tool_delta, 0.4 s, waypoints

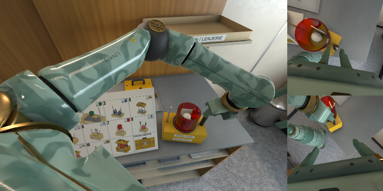R 427 327 253, -47 87 18, 36 0 93, 110. L 272 423 305, -5 94 33, 99 0 15, 30. Base. Head 39 46. Camera 616, 0 72 69, 100 0 0

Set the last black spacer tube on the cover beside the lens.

R500500500 L535472465492496508508 B500500500 E499500
